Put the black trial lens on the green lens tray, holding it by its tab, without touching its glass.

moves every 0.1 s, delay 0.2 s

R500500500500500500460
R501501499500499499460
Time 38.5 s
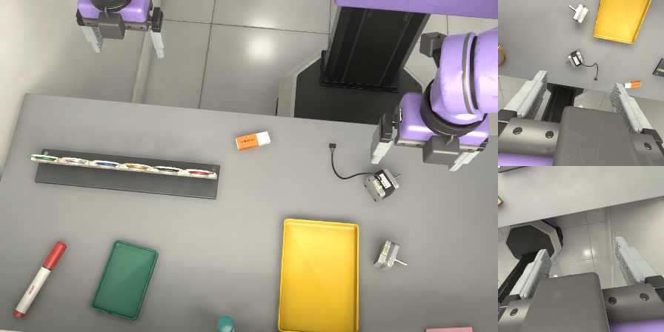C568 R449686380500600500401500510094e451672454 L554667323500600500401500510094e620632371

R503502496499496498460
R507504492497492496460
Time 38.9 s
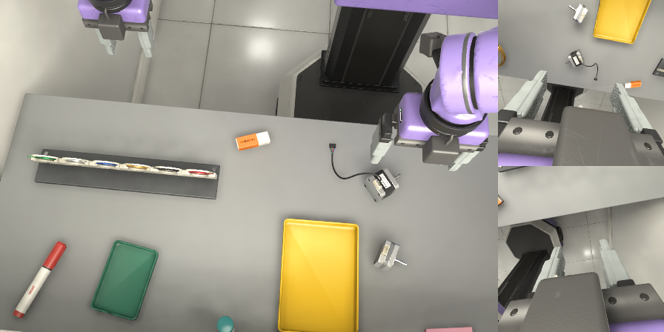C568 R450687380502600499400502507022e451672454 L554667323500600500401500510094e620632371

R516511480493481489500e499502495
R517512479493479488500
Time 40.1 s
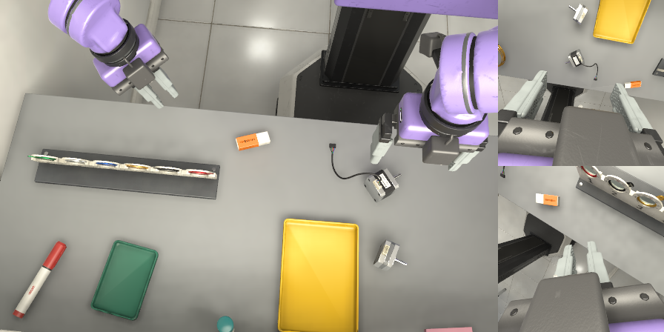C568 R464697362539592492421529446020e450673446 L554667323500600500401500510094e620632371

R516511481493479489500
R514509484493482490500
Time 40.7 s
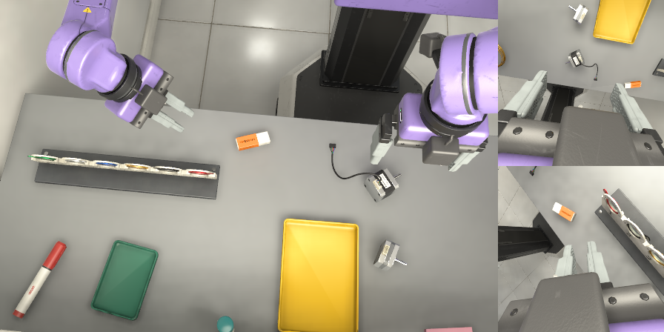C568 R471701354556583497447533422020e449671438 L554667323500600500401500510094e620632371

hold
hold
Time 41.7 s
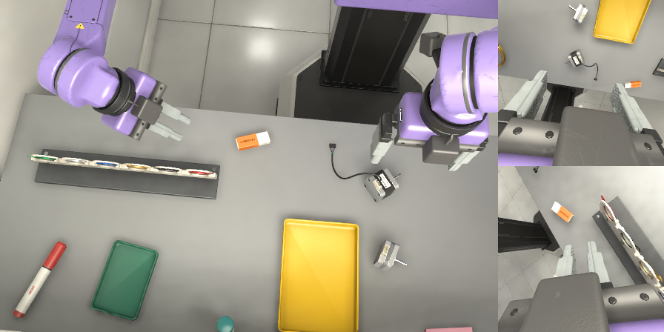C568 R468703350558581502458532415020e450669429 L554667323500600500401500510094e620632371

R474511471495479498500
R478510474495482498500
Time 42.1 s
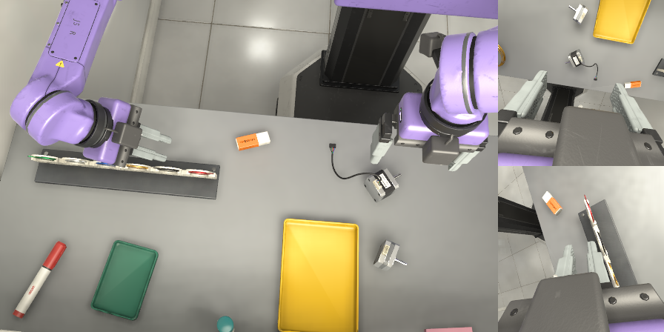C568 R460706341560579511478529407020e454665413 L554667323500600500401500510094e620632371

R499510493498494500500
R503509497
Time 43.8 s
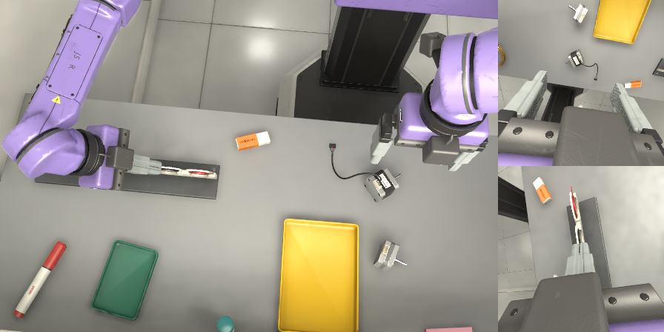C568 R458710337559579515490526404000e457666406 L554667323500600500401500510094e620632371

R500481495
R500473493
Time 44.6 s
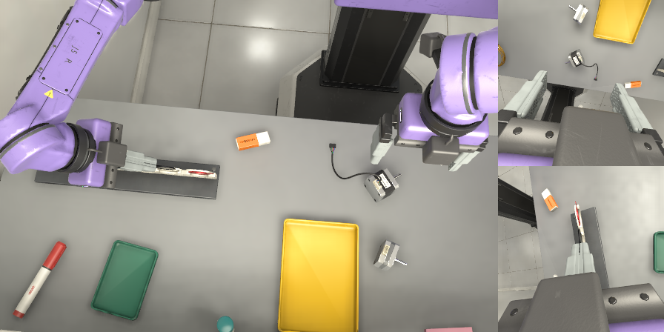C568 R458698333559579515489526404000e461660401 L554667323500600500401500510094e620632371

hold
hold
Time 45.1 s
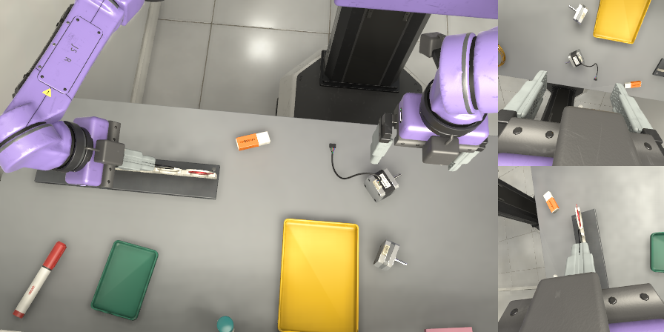C568 R458697333559579515490526404000e461659400 L554667323500600500401500510094e620632371

R494504483486502509500
R493504479482503512500
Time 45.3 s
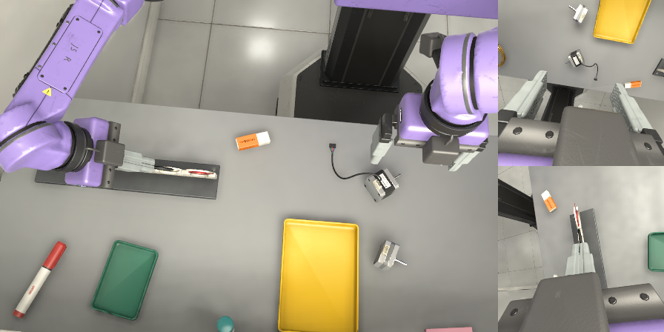C568 R458697332557581512489522403000e461660401 L554667323500600500401500510094e620632371

R492504475480504513500
R491504474478504514500
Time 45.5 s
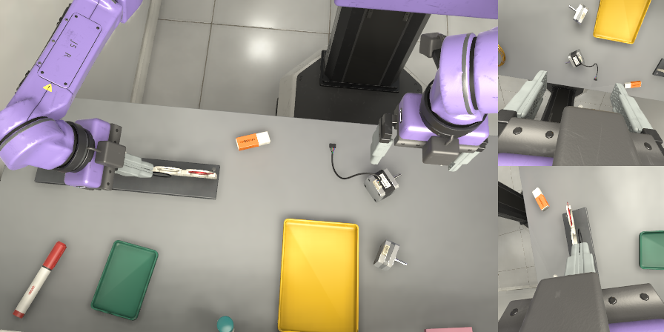C568 R457698329553585505487514402000e459661403 L554667323500600500401500510094e620632371

R491504473478504514500
R491503473478504514500
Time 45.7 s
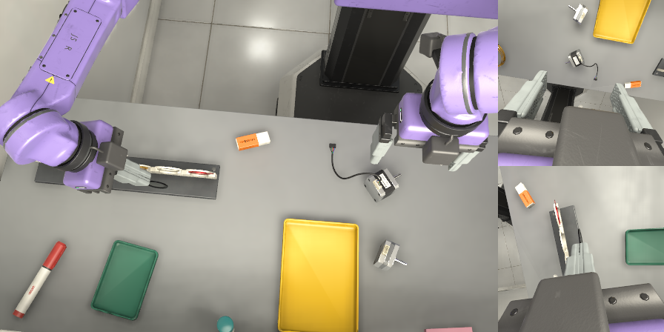C568 R456699326548588497485505401000e459661405 L554667323500600500401500510094e620632371

R491503473478504514500
R491505473478504514500
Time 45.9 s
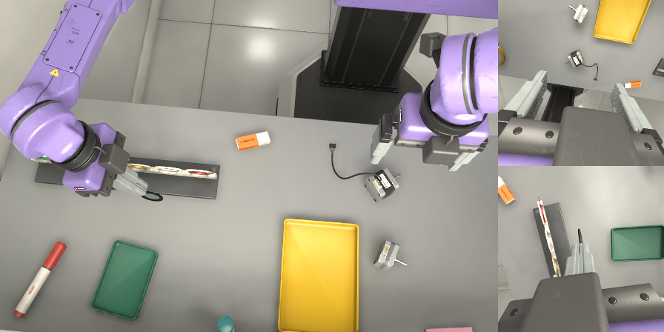C568 R454700321540590484483490402000e456663409 L554667323500600500401500510094e620632371

R491507473477504514500
R490511473477504514500
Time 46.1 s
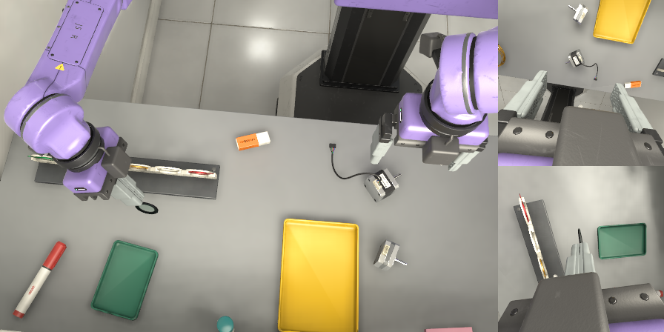C568 R453700317533590473483478404000e455664412 L554667323500600500401500510094e620632371

R491514474477503515500
R490516474478503515500
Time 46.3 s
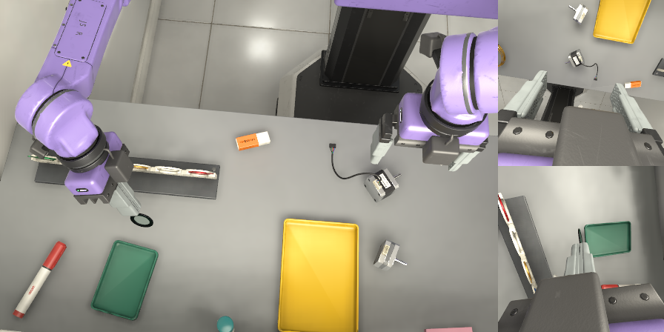C568 R451702313526589462483466408000e453666415 L554667323500600500401500510094e620632371

R491518474478503515500
R491518474478503514500
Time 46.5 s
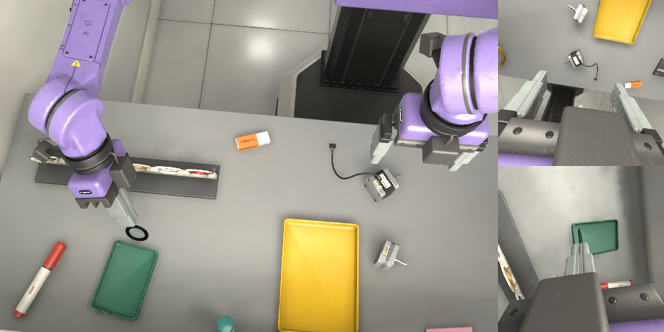C568 R450704309518586452484454413000e452667418 L554667323500600500401500510094e620632371

R491518475478504514500
R491517476478504514500
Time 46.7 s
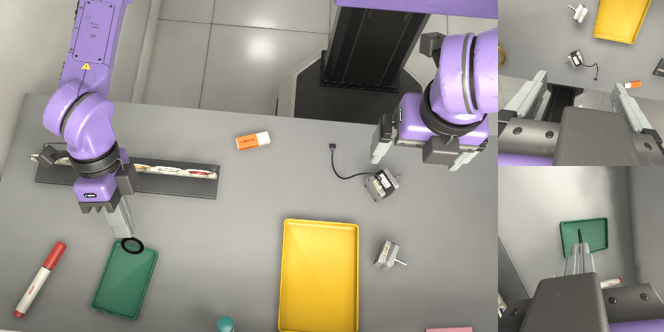C568 R448707305511581442487443419000e452669420 L554667323500600500401500510094e620632371

R492516478479503513500
R494513482483502511500
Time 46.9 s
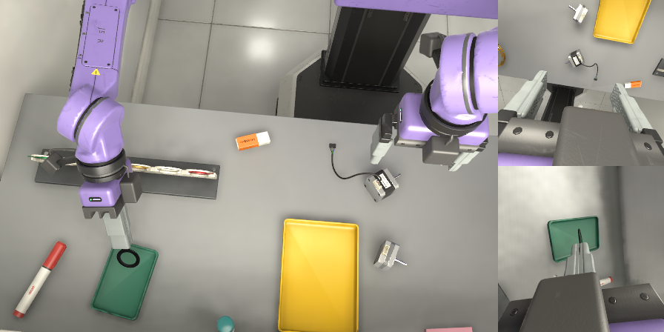C568 R447709301504574433490434426000e451671421 L554667323500600500401500510094e620632371

R496510487487501508500
R498506492492501505500
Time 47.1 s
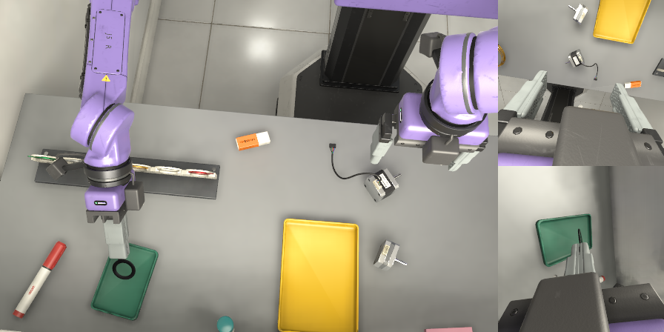C568 R446712298499567426493426433000e451672422 L554667323500600500401500510094e620632371

hold
hold
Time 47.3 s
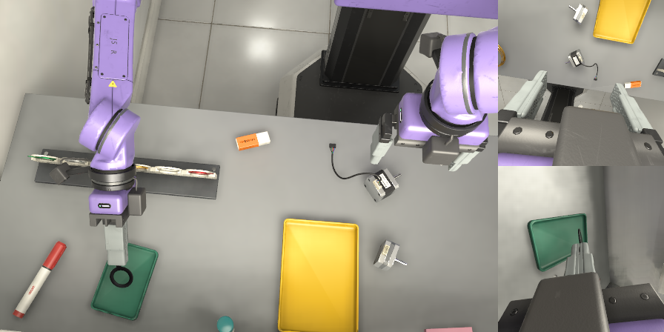C568 R445712296497564423495423436000e451672422 L554667323500600500401500510094e620632371

hold
hold
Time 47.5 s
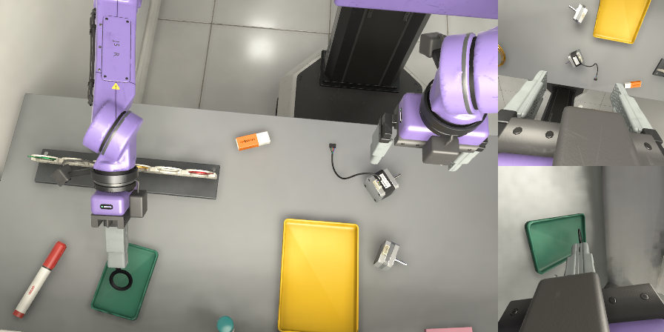C568 R445713296496562422496421438000e451673422 L554667323500600500401500510094e620632371

R500504500
R499509500
R499515501
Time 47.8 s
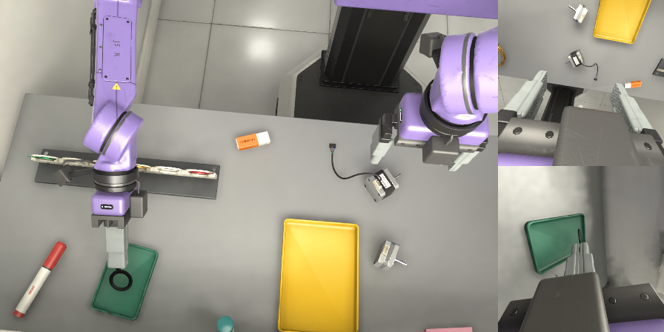C568 R445713296495562421496421438000e451673422 L554667323500600500401500510094e620632371

R499518501500500501500
R500516500
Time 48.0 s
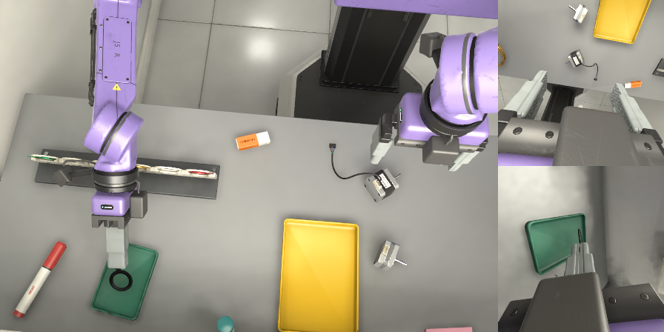C568 R445714296495562422496421438000e451673422 L554667323500600500401500510094e620632371

R500512500
hold
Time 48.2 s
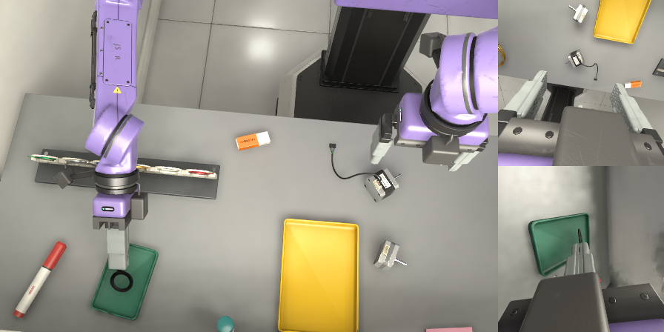C568 R445717296495562422496421438000e451673422 L554667323500600500401500510094e620632371

hold
hold
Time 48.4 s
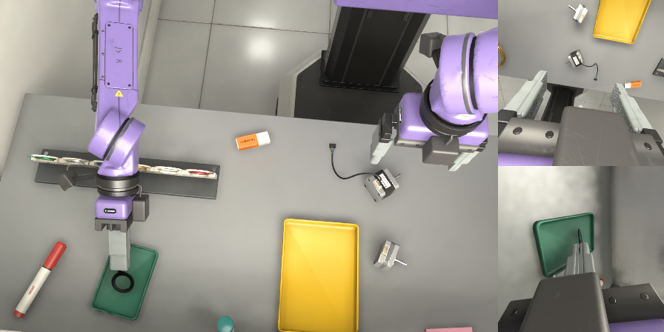C568 R445719296495562421497421438000e451674422 L554667323500600500401500510094e620632371

hold
R500500500500500500540
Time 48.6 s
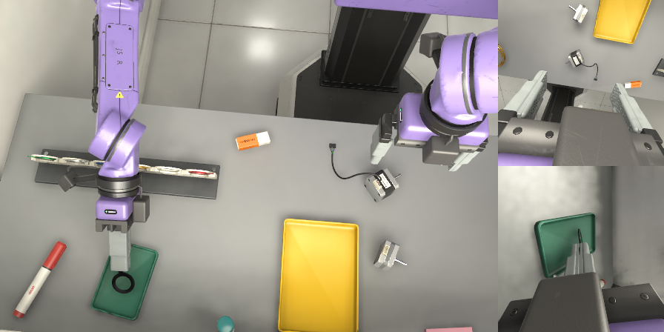C568 R445719296495562421497421438000e451674422 L554667323500600500401500510094e620632371

hold
hold
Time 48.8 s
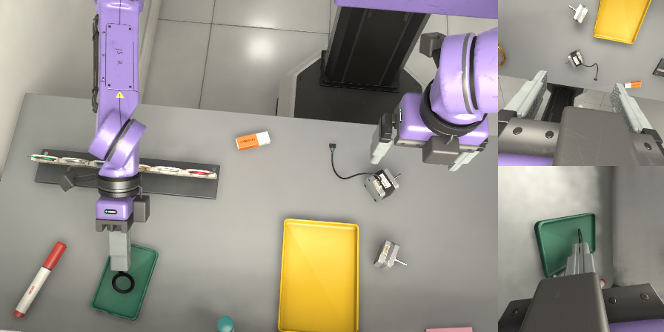C568 R445719296495562421497421438005e451674422 L554667323500600500401500510094e620632371

hold
R500499501
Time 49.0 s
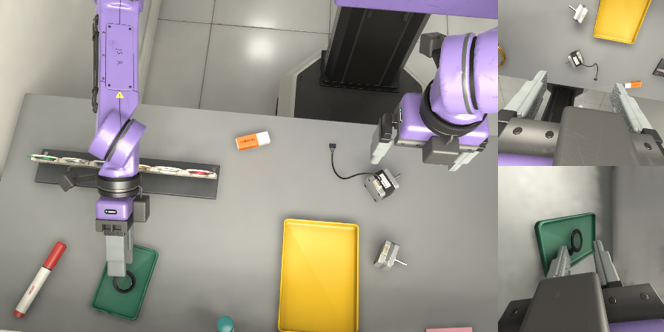C568 R445720296495562421497421438040e451674422 L554667323500600500401500510094e620632371

R500499503
R500494507
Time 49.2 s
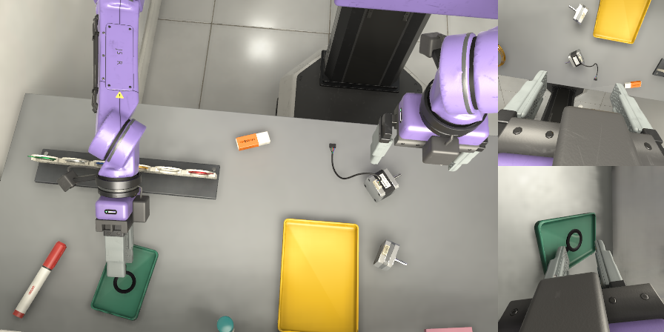C568 R445720296495562421497421438040e451674422 L554667323500600500401500510094e620632371

R501488512
R503477517
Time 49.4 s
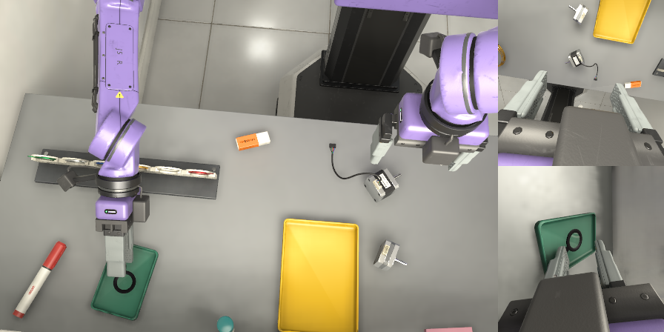C568 R445719296495562421497421438040e451674422 L554667323500600500401500510094e620632371

R508465520
R513454523
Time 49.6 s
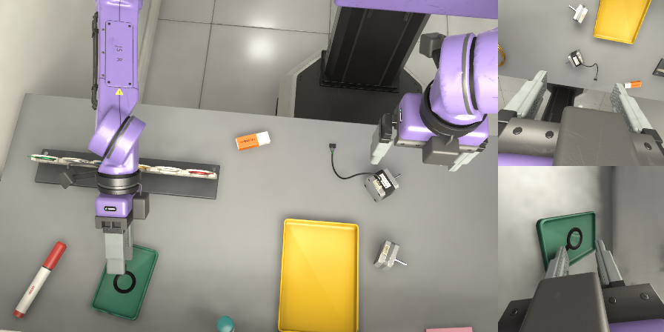C568 R445718298495562421496421438040e450673425 L554667323500600500401500510094e620632371

R518446523
R519448521500500500540
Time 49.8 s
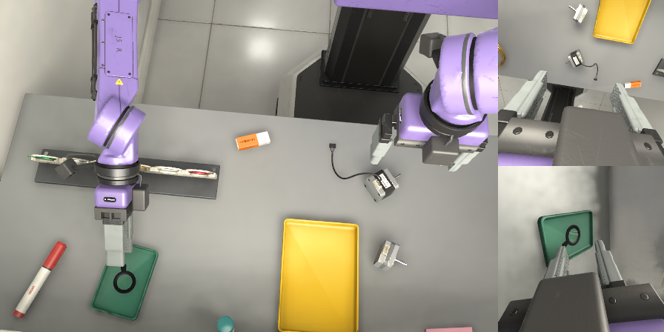C568 R446713301495562421496421439040e450672429 L554667323500600500401500510094e620632371

R517457517500500500540
R512470511500500500533
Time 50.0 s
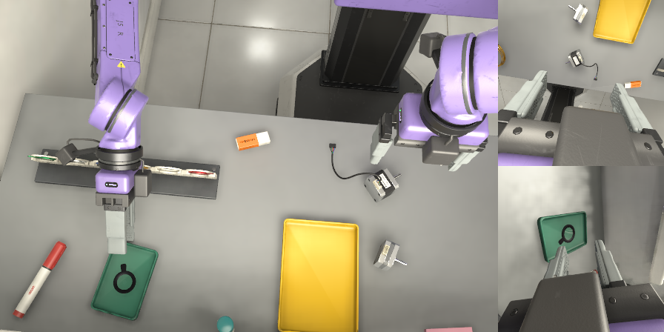C568 R448705304495561421496421439045e449671432 L554667323500600500401500510094e620632371

R507483506
hold
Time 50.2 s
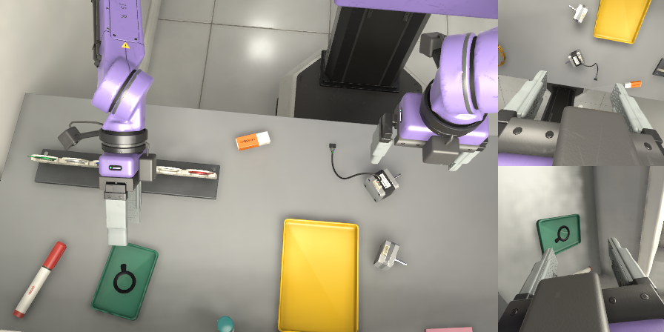C568 R451698307495561421496421439093e449671434 L554667323500600500401500510094e620632371

hold
hold
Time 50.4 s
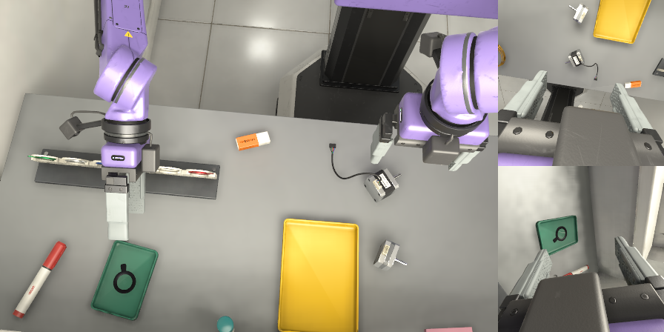C568 R452695308495561421496421439094e449671435 L554667323500600500401500510094e620632371

hold
hold
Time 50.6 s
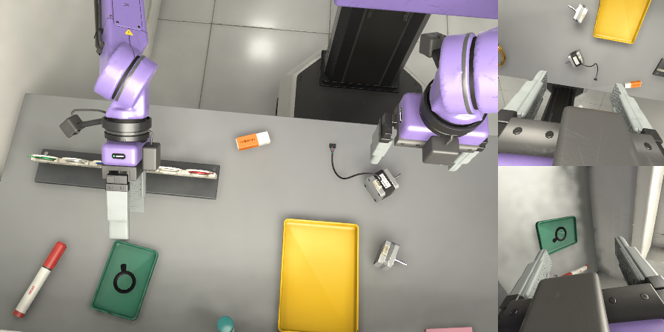C568 R452695308495561421496421439094e449671435 L554667323500600500401500510094e620632371

hold
hold
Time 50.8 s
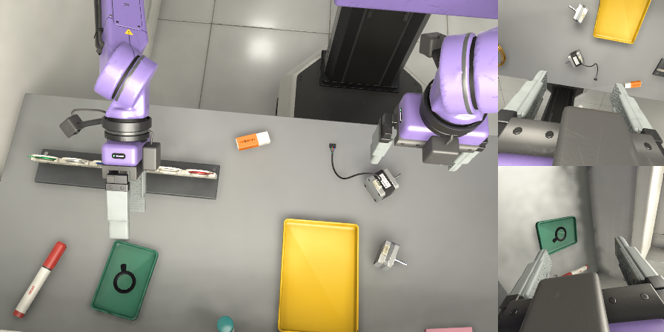C568 R452695308495561421496421439094e449671435 L554667323500600500401500510094e620632371

hold
hold
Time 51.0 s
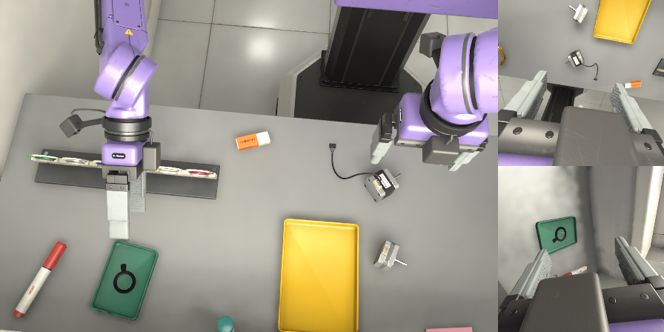C568 R452695308495561421496421439094e449671434 L554667323500600500401500510094e620632371

hold
hold
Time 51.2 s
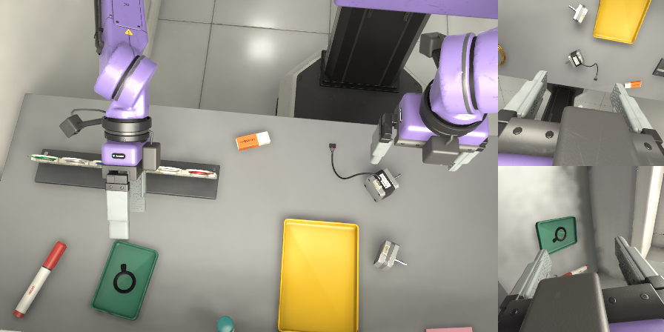C568 R452695308495561421496421439094e449671434 L554667323500600500401500510094e620632371

hold
hold
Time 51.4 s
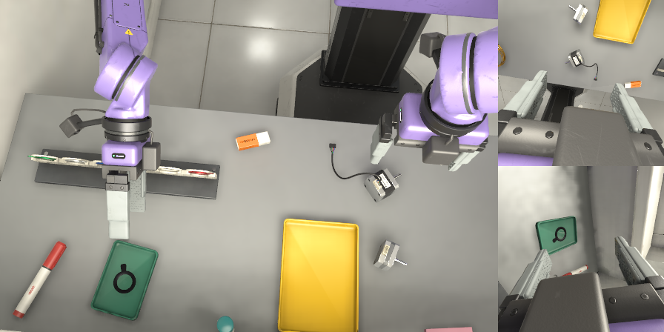C568 R452695308495561421496421439094e449671434 L554667323500600500401500510094e620632371

done
